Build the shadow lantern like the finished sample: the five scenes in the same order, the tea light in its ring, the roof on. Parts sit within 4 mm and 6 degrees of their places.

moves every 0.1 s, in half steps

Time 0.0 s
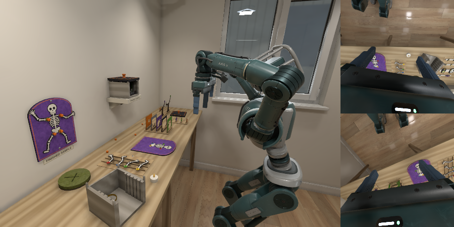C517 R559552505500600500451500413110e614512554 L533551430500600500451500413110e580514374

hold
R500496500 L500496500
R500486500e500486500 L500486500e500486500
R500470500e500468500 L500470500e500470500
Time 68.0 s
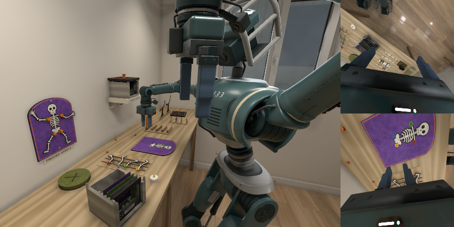C517 R464597497500600499592500460031e524541544 L508520323500600500513500401110e579482307

R510502610501496501500
R510504610501496501500
R511504611500496500500
R510504613500496500500
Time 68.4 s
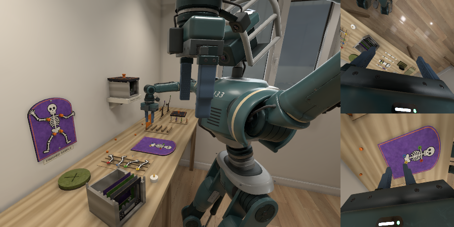C517 R467598521499600499593500463031e537539548 L508520323500600500513500401110e579482307

R509504611501494501500
R510504610
R510502610501496499500
R511504611501496499500
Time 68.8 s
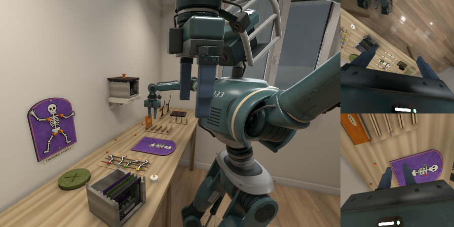C517 R469598544499600499594500466031e544537549 L508520323500600500513500401110e579482307

R510504610500494500500
R508502609
R500502606501496501500
R486504601503496500500
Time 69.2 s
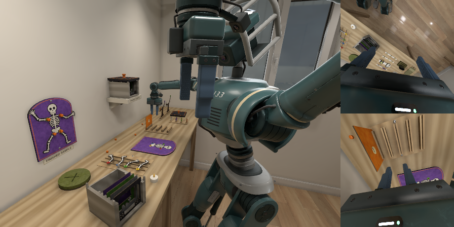C517 R470599567499600498595500469031e543537549 L508520323500600500513500401110e579482307

R464502584
R444502560
R440500535e417512481
R451500517e433504481
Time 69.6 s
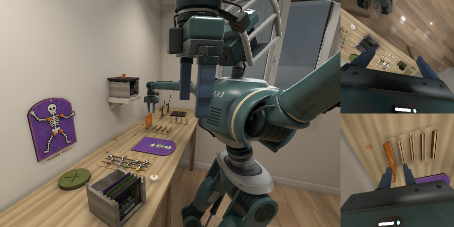C517 R461600581500600498595500470031e527541546 L508520323500600500513500401110e580482306

R471498508
hold
hold
hold
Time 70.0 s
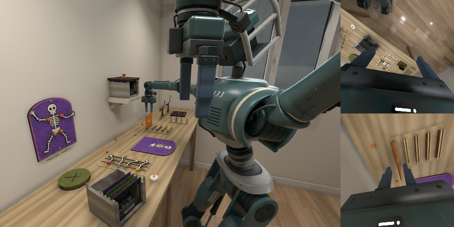C517 R458599582499600499595500470031e522541544 L508520323500600500513500401110e579482306

R499514499
R499528499500498500500
R500540497
R500542497
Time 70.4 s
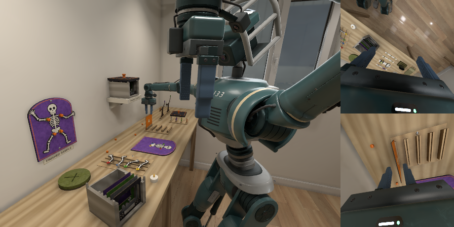C517 R457604582499600499596500471031e522542544 L508520323500600500513500401110e579482306

R499538499
R500528500
R500516500
hold
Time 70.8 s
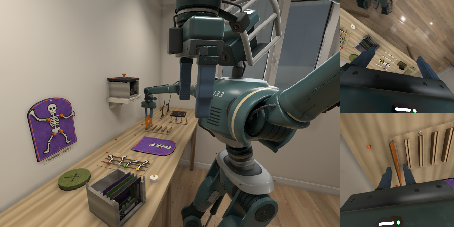C517 R457611582499600499596500471031e521544543 L508520323500600500513500401110e579482307

hold
R500500500500500500470
hold
hold
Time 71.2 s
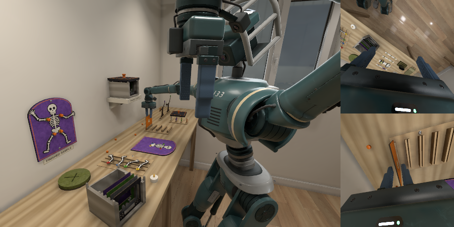C517 R457611582499600499596500471018e521544543 L508520323500600500513500401110e579482306

hold
hold
hold
hold
hold
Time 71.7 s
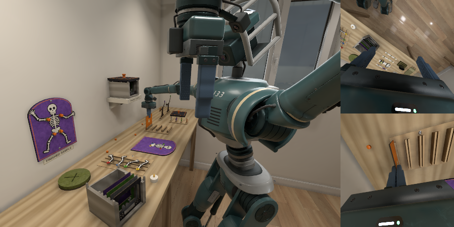C517 R457611582499600499596500471001e521544543 L508520323500600500513500401110e579482306

R501478501
R503452500
R517428494500502500500
R532416489500502500500
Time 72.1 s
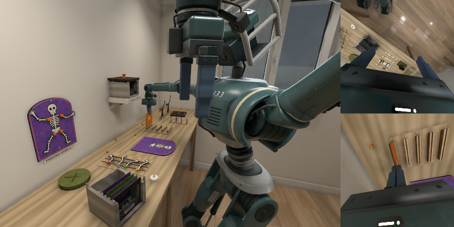C517 R458602581499600499596500470001e524541545 L508520323500600500513500401110e579482306

R545406487500504500500
R547406478500504500500
R542416460500504500500
R533430441499504499500
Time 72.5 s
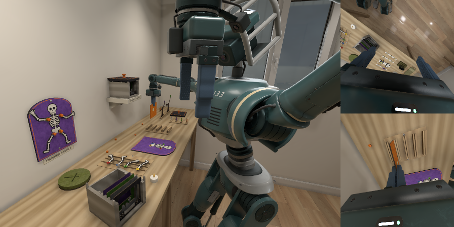C517 R468583576499600500595501468001e538538548 L508520323500600500513500401110e579482307

R517452417499504499500
R502474398499504499500
R491490389499504499500
R488500386497504500500
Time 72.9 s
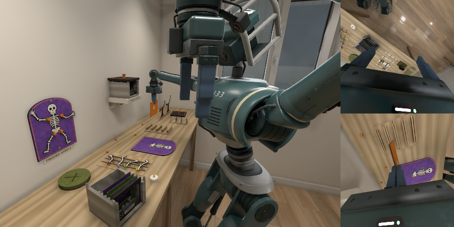C517 R470576557499600500594501465001e543537549 L508520323500600500513500401110e579482307

R486502386497504500500
R486502386497504500500
R484502385
R487502384499504499500
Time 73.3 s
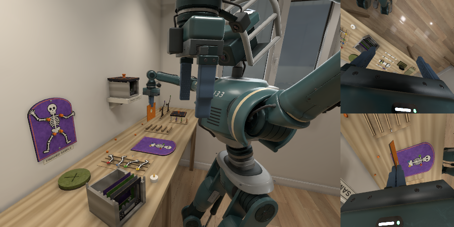C517 R467576534499600500593501462001e540537548 L508520323500600500513500401110e579482307

R486500386
R487500387499504499500
R487502387499504499500e443498485 Le500500500
R489502389499504501500
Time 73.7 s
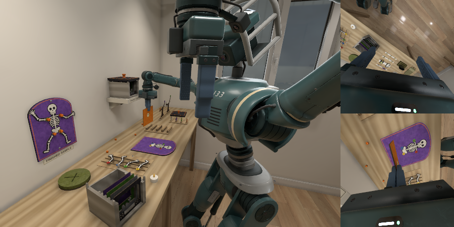C517 R465576510500600500592500460001e528538546 L508520323500600500513500401110e579482307

R486498389499504501500
R487500387499504499500
R487500387499504499500
R489500389500504500500
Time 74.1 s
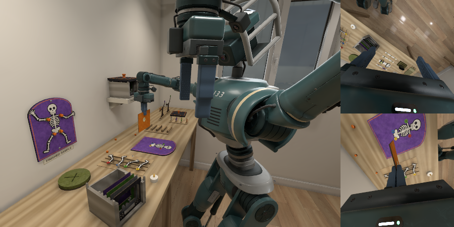C517 R462576486500600500590500457001e513537539 L508520323500600500513500401110e580482307

R489500389500504500500
R489500389499504501500e421492438
R486500389499504501500e424492432
R486498389499504501500e428494428
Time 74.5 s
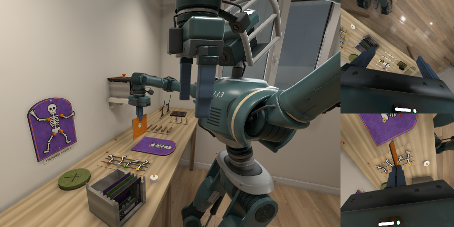C517 R459576463499600500589501454001e496536527 L508520323500600500513500401110e579482307

R489500389499504499500e432494421
R489500389499504499500e437494415
R487500390500504500500e443496409
R486500389499504501500e451490406
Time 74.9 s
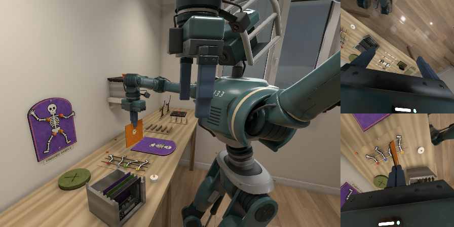C517 R457576439500600500588500452001e482535509 L508520323500600500513500401110e580482306

R489500389499504501500e458492404
R489498389500504500500e465494399
R487498387500504500500e472496395
R486500389499504501500e480494395
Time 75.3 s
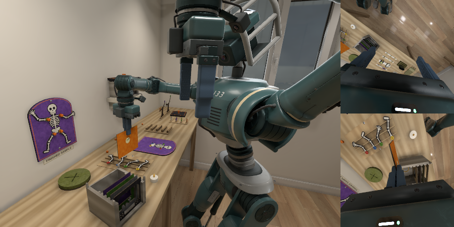C517 R454576416500600500586500449001e474533487 L508520323500600500513500401110e580482307

R487500390499504501500e489490394
R489502391
R489504397499502501500
R488508407499502501500
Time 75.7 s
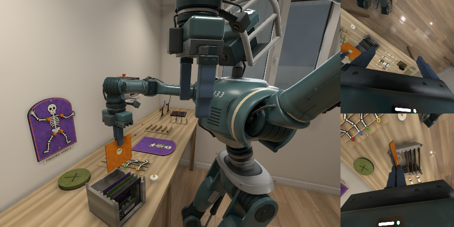C517 R452576393500600500585500447001e473532464 L508520323500600500513500401110e579482307

R490512428
R494514451
R495510476
hold
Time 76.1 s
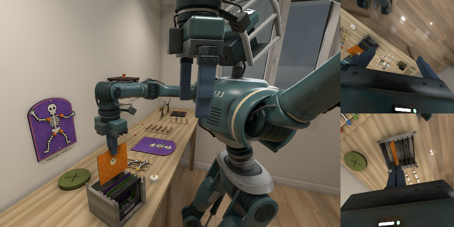C517 R450579381500600500585500447001e475533452 L508520323500600500513500401110e579482307

hold
hold
R500502500
R500506500
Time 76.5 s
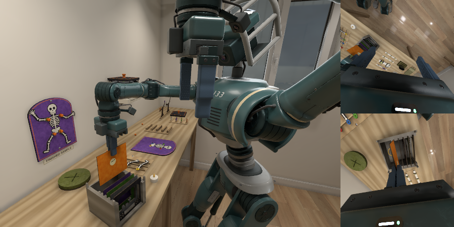C517 R450579381500600499585500447001e475533452 L508520323500600500513500401110e579482307

R500510500
R497512500
R497512500
R500512500
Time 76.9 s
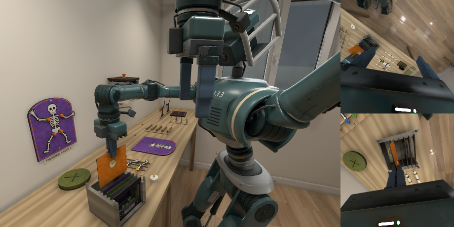C517 R450581381500600499585500447001e475535452 L508520323500600500513500401110e579482307

R501512499
R500512500
R500512500
R500512500
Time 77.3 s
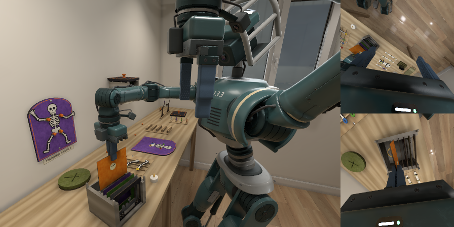C517 R450584381500600499585500447001e475536452 L508520323500600500513500401110e579482307

R500512500
R500512500
R500510500
R500510500
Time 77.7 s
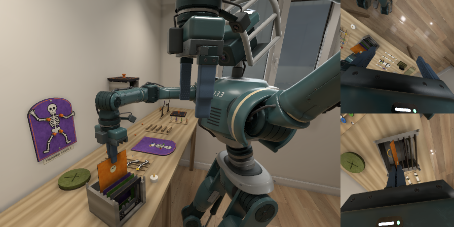C517 R450586381500600499585500447001e475537452 L508520323500600500513500401110e579482307

R500508500
hold
hold
R500522500500502500500
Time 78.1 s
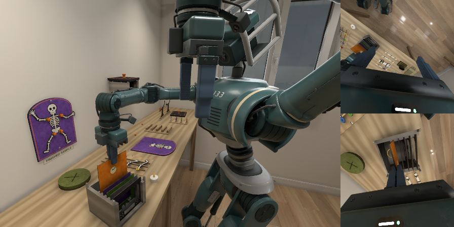C517 R450587381500600499585500447001e475538452 L508520323500600500513500401110e579482307

R500544500e500516503
R499564501
R499572501
R500570500
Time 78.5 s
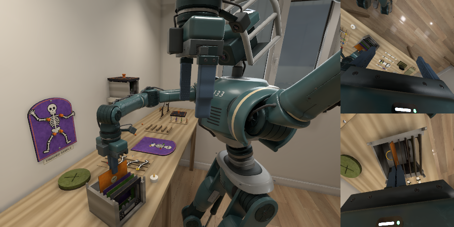C517 R450599381500600499584500446001e475544452 L508520323500600500513500401110e580482306

R500554500
R500538500
R500526500
R500514500
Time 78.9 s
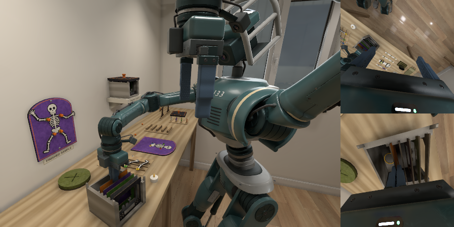C517 R450608381500600499584500446001e476549452 L508520323500600500513500401110e580482306

hold
hold
R500498500500500500510
R500498500500500500508
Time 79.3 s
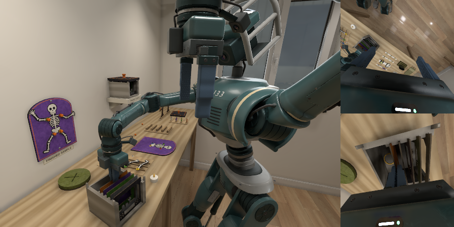C517 R450609381500600499584500446007e476549452 L508520323500600500513500401110e580482306

hold
hold
hold
hold
R500480500
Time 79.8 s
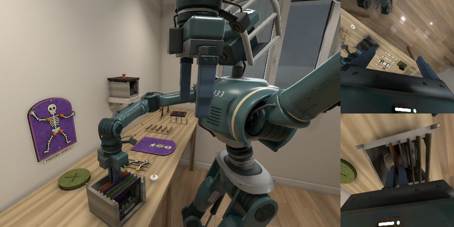C517 R450609381500600499584500446009e476549452 L508520323500600500513500401110e580482306

R501458501
R506440505e493466510
R509436511500502500540e492462514
R515452516500512500540
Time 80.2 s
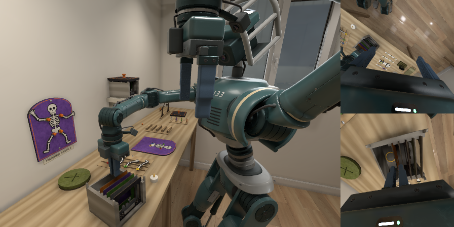C517 R451598382499600499584500445014e474543454 L508520323500600500513500401110e579482306

R521474522500522500540
R525492529501530499533
R528500531501536499500
R531506534500538500500
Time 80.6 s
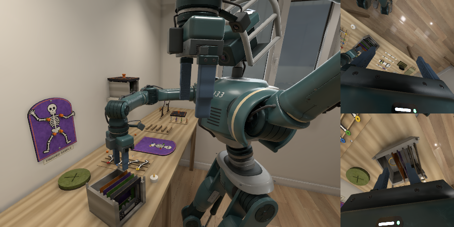C517 R456595388499600500571500430050e473542461 L508520323500600500513500401110e579482307

R531506534500536500500
R531504534499536499500
R531504534500538497500
R531506534501538499500e500500535
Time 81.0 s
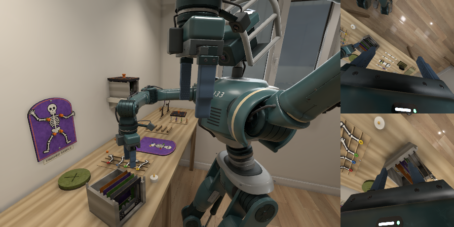C517 R462595395499600499550500413056e473543470 L508520323500600500513500401110e579482307

R530506533500538500500e500496535
R530506533500538500500
R531506534501538499500
R531504534501536499500
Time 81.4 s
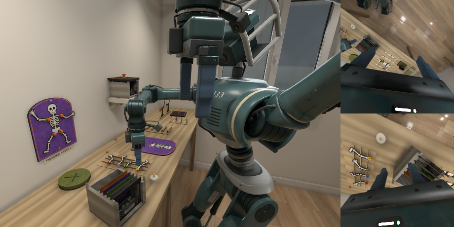C517 R469597402499600500524500403056e473543477 L508520323500600500513500401110e579482307

R531506534500536500500
R530508533500538500500
R530508533500538500500
R530512533500538500500
